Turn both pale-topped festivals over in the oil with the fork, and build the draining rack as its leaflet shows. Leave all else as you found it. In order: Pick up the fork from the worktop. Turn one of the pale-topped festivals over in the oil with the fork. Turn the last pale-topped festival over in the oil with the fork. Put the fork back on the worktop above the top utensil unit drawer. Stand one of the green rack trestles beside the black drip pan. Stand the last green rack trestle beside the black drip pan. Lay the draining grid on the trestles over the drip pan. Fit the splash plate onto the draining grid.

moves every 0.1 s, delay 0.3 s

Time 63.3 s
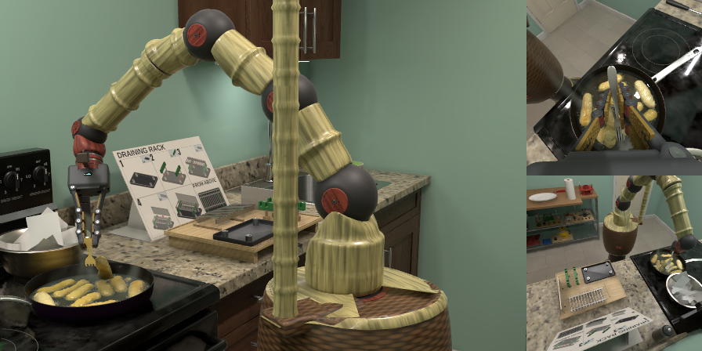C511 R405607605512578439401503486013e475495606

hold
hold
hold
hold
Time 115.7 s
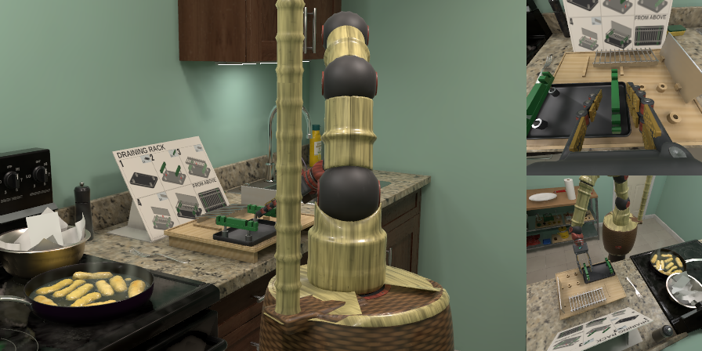C511 R505622726432559543553500585060e549494637

R500498498500500500536
hold
hold
hold
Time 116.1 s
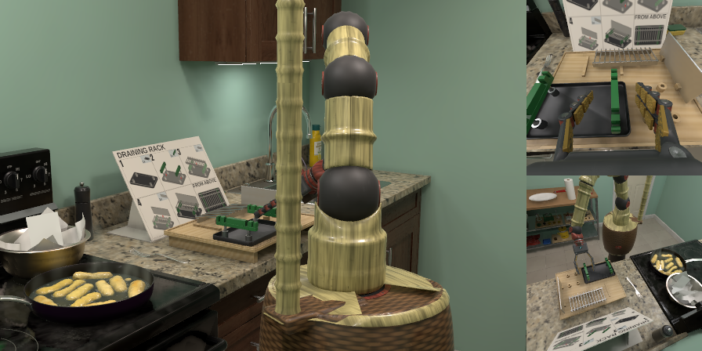C511 R505621726431559543553500585096e549494637

hold
hold
hold
hold
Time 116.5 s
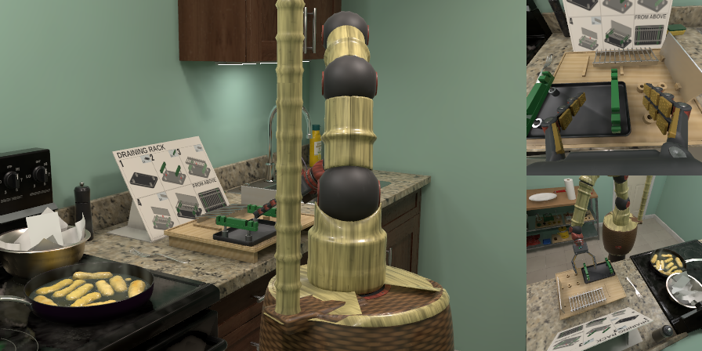C511 R505621726431559543553500585114e549494637

hold
R501491498
R503478497
R501468499502494496500
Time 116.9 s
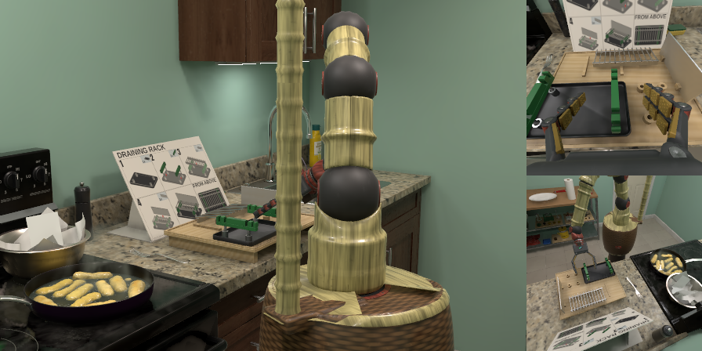C511 R505621726431559543553500585114e549494637

R492468506503484489500
R483476516504476483500
R477489523504472480500
R474498523505471479500
